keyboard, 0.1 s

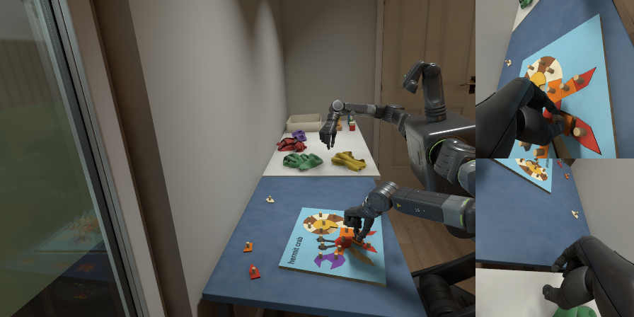R 462 485 1560, 0 100 0, -68 -1 -73, 12, tips 15 28 124, 15 66 126, 6 43 74, -10 40 66, -22 40 59. L 346 598 866, -18 98 -2, 14 0 -99, 0, tips 15 -37 124, 16 -59 125, 6 -45 62, -11 -42 56, -22 -42 51. Base. Camera 639, -3 30 95, 99 11 0

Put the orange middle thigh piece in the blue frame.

L> d1 f2 i1 j1
